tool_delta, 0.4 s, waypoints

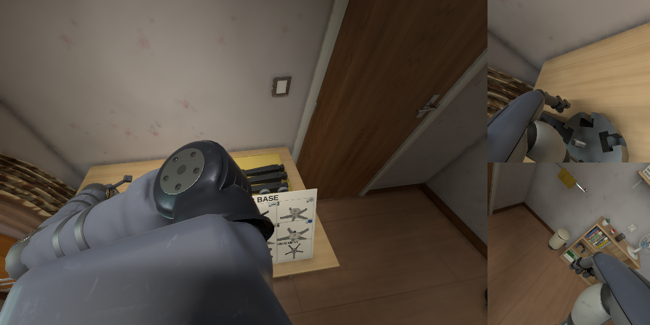R 490 237 -245, 0 100 0, 95 0 32, 96, tips 15 -12 123, 21 106 124, 4 106 125, -13 107 122, -28 104 102. L -548 707 408, 0 100 0, 68 0 -73, 95, tips 15 8 124, 24 -101 126, 6 -103 126, -10 -40 64, -22 -40 56. Base. Head 72 48. Camera 786, 0 74 67, 100 0 0

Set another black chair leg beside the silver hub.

R499500500 L500500483500501500501t500501500i500499500m500500500r500500502l500500501 B501500500
